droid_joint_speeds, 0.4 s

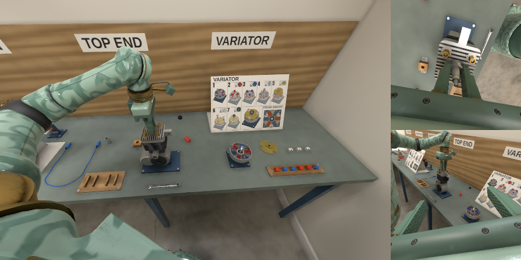R joints 10 38 29 131 -89 97 -87, 353 -235 352, 25 96 -12, 91 -19 36, 110. L joints 68 67 -49 121 139 -137 -138, 403 329 226, 0 0 -100, -86 -51 0, 20. Torso joints 323. Base. Camera 145 35 562, 65 30 -70, 43 -90 0

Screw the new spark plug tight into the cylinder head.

[0.00, 0.00, 0.00, 0.00, 0.00, 0.00, 0.00, 0.00, -0.01, 0.00, 0.02, 0.00, 0.01, -0.01, -0.09, 1.00, 0.000, 0.000, 0.000, 0.000]
